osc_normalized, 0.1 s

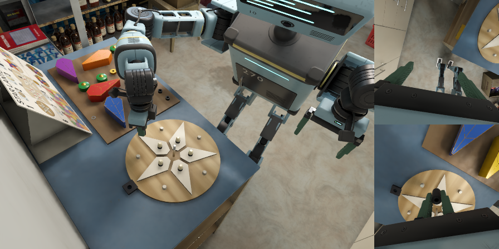R 586 -210 105, 0 -1 -100, -87 -49 1, 21. L 377 251 238, 0 0 -100, 0 -100 0, 110. Base. Camera 934 151 784, -53 -30 -79, -59 80 9

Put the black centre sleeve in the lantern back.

[-0.039, 0.142, 0.042, 0.000, 0.000, 0.000, 1.00, 0.000, 0.000, 0.000, 0.000, 0.000, 0.000, -1.00, 0.000, 0.000, 0.000]
